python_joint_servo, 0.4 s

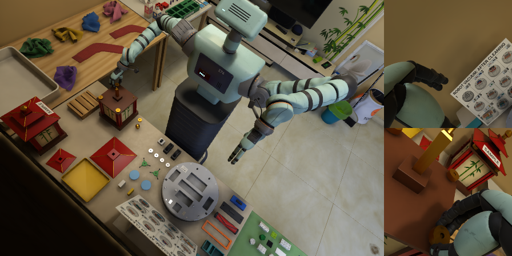R joints -41 52 10 117 49 -46 36, 226 -481 194, 0 1 -100, 98 -21 0, 17, tips 11 23 104, 21 53 105, 6 53 104. L joints 11 138 10 122 134 -61 58, 363 290 641, 1 0 -100, -100 -1 -1, 81, tips 13 10 103, 18 -89 104, 3 -90 105. Torso joints 440. Base. Camera 816 234 1320, -51 -15 -85, -59 77 22
right.servo_j([-0.716, 0.906, 0.169, 2.038, 0.857, -0.804, 0.625])
right.gripper.move(0.017)
right.move_thumb(0.011, 0.023, 0.104)
right.move_index(0.021, 0.053, 0.105)
right.move_middle(0.006, 0.053, 0.104)
left.servo_j([0.196, 2.401, 0.179, 2.124, 2.343, -1.062, 1.007])
left.gripper.move(0.081)
left.move_thumb(0.013, 0.010, 0.103)
left.move_index(0.018, -0.089, 0.104)
left.move_middle(0.003, -0.090, 0.105)
torso.move(0.440)
base.move(0.000, 0.000, 0.000)

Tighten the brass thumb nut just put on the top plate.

right.servo_j([-0.519, 0.418, 0.262, 2.152, 0.486, -1.513, 1.324])
right.gripper.move(0.003)
right.move_thumb(0.017, 0.036, 0.100)
right.move_index(0.019, 0.045, 0.103)
right.move_middle(0.005, 0.049, 0.103)
left.servo_j([0.195, 2.402, 0.180, 2.125, 2.343, -1.061, 1.008])
